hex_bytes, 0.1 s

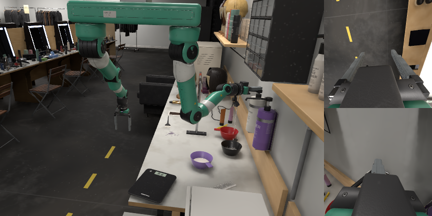R 549 366 1348, 91 5 41, 41 0 -91, 0. L -240 723 1543, 0 100 0, 99 0 -14, 80. Base. Camera 782, 1 35 94, 100 -3 0

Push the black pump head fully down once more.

800800800800800800FC6800800800800800800000800800800
